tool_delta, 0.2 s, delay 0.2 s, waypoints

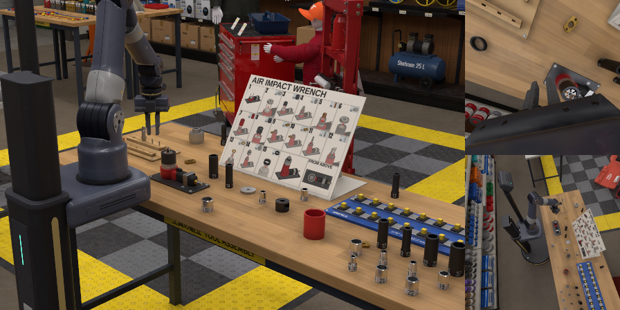R -267 687 2233, 1 100 -1, 100 -1 -3, 17. Base. Camera 833, 0 33 95, 100 0 0

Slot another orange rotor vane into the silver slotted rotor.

R591446507500500458500 B500500500
